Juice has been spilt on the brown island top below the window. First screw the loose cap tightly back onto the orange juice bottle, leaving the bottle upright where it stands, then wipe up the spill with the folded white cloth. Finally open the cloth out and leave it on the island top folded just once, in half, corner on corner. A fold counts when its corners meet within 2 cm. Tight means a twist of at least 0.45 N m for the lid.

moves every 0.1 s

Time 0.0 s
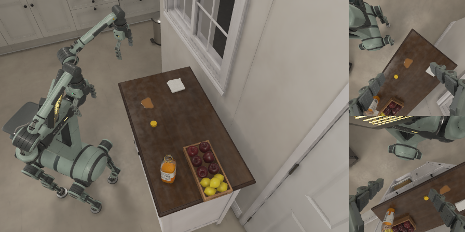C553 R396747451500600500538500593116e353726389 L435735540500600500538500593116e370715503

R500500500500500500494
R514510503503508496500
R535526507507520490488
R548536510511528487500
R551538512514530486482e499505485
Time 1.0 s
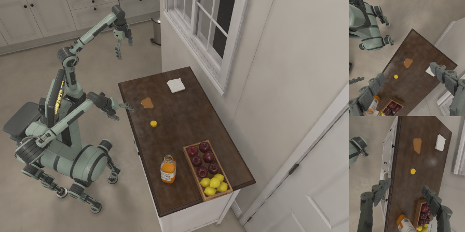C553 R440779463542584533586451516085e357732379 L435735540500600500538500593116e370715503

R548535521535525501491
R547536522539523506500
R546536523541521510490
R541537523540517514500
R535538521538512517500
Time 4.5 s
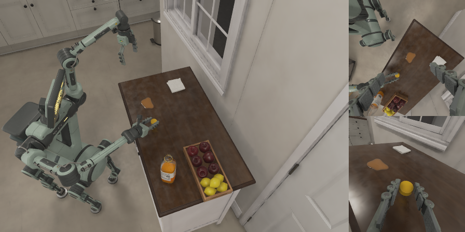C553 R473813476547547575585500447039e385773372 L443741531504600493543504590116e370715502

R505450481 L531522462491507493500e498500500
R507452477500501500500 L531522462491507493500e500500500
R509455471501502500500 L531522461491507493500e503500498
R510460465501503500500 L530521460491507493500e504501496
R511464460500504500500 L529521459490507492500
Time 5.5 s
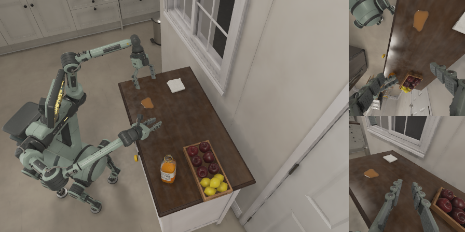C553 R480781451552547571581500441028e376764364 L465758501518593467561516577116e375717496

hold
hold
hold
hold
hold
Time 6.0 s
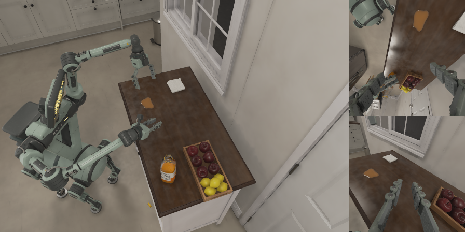C553 R480782451552547571580500441028e376764364 L465758500518593467561515577116e374717496

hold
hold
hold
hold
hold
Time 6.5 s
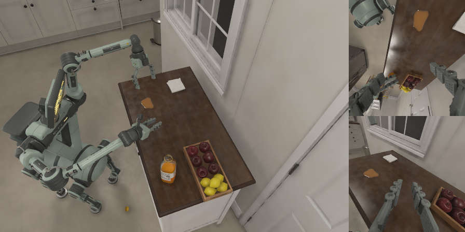C553 R480782451552547571580500441028e376764364 L465758501518593467561515577116e374717496

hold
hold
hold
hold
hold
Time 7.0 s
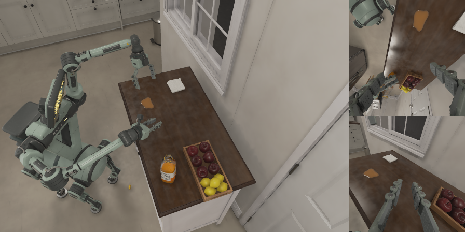C553 R480782451552547571580500441028e376764364 L465758501518593467561515577116e374717496

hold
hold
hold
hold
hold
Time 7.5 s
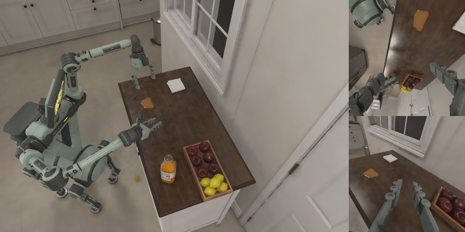C553 R480782451552547571580500441028e376764364 L465758501518593467561515577116e374717496

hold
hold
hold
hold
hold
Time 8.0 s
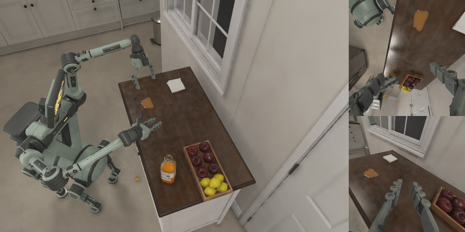C553 R480782451552547571580500441028e376764364 L465758501518593467561515577116e374717496

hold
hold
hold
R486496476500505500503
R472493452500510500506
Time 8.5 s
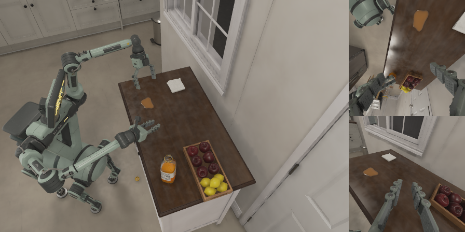C553 R476781444556547568577500436028e372763360 L466758501518593467561516577116e374717496

R465489441500511500500
R466492443500511500509
R468493444500511501500e445490472
R468492443500511501504
R467491443499511501500
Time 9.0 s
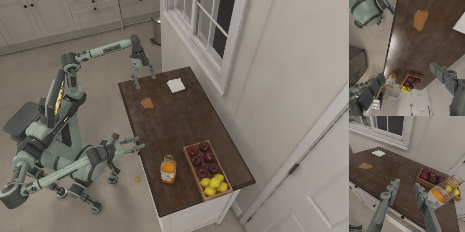C553 R457776412570546555562500421041e342758343 L465758500518593467561516577116e375717496

R467493444499512501503
R467493444500512501500
R467492443500511501503e450511487
R467492442499511501500e453513490
R468492443499512501503
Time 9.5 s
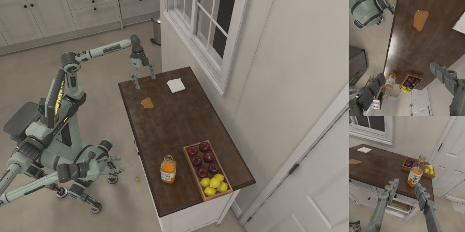C553 R439771381580546538543500410049e313763334 L465758501518593467561516577116e375717496

R468493444500512501500
R467493443500512501503e467532491
R467492442499511501500e472532493
R467492442499512501503e475532495
R467492443500512500500e478527498
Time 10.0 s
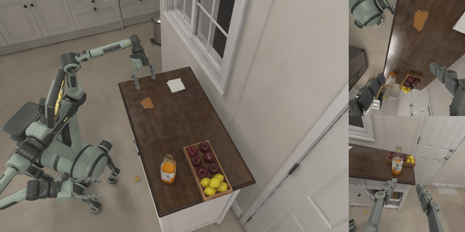C553 R420767351586547519522500402057e295780330 L465758501518593467561516577116e375717496

R467492442500512500503e479523500
R467492442500512501500e485521500
R469493447500511501500
R481496467499507501500
R494498488
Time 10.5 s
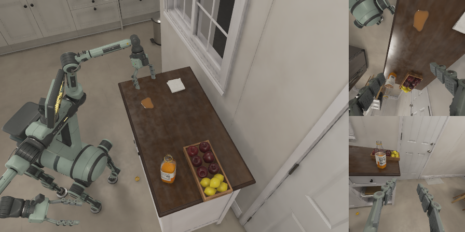C553 R406764327588547505505500400060e287790330 L465757500518593467561515577116e375717496

hold
hold
hold
L501500500500501500500
R500500500 L502500499500503498500
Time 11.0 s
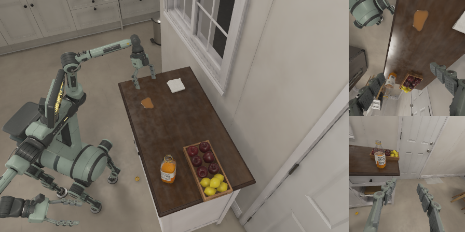C553 R406764327588547504505500400060e287790330 L466758500518593467562515577116e375717496

L504499497501505496500
L506498495502507495500e501502496
L509497494502510493500e503502495
R500500500 L512497492502513491500e503502495
L513496491503516489500e502501495
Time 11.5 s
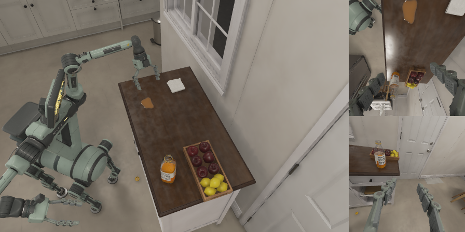C553 R406764327588547504505500400060e287790330 L470756497524591466577503563116e375717495

L514496489504518487500e502502495
L516495488505519486500e502502494
L518494487506521485500e503503493
L519493485507523483500e503503493
L520493484508524482500e502503492
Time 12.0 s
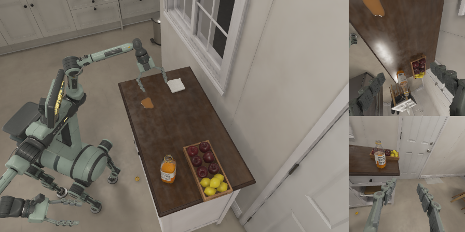C553 R406764327588547504505500400060e287790330 L480753490536586464593473526116e377719491

L520492483509524481500e503503491
L521491482510525479500e502503491
L521491481512526478500e503504491
L521490480513526478500e503504491
L521489479514526478500e503504491
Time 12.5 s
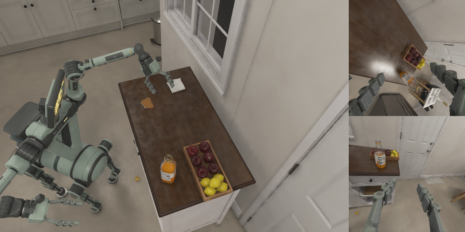C553 R406764326588547504505500400060e287790330 L491748479550577461574438473116e380721487

L520489479515525477500e503504491
L519489479515524477500e503505490
L518488479516524477500e503505490
L518488480517523477500e503504491
L517489480517521477500e502504491
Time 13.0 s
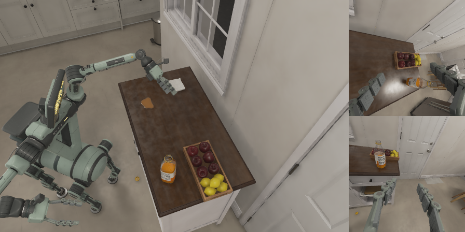C553 R406764327588547504505500400060e287790330 L502742467563565457521433429116e382724482

L515488479517520478500e502504491
L514489480517518479500e502505492
L513490482516516480500e502505493
L512490483516515481500e501504493
L510491484515513482500e501503493
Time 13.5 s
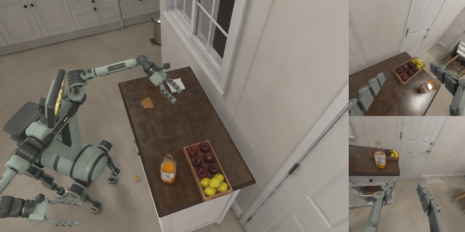C553 R406764327588547504505500400060e287790330 L509736457571553454473461412116e384726477

L509492486514512483500e501504493
L508493487513510485500
L507493489511508487500
L506494490510507489500
L505496492508506490500
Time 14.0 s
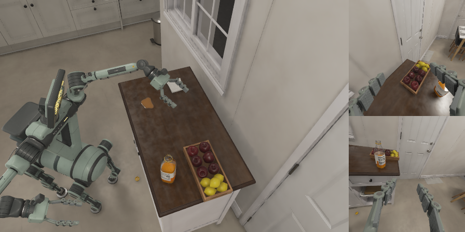C553 R406764327588547504505500400060e287790330 L513732450576545453451491413116e385728475

L503497493506504492500e500503495
L502497495505503495500e501503495
L501498497503502497500e501501498
L501499500
hold
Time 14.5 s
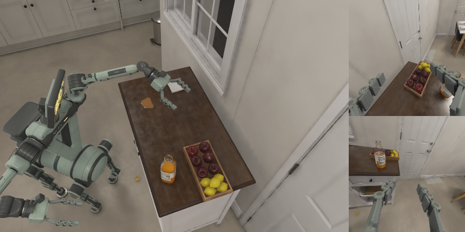C553 R406764327588547504505500400060e287790330 L514731449577542452447500415116e385729474

L500500500500500500500
hold
L500500500500500500488
L501495486497504497500
L502486464492509492476e505505495
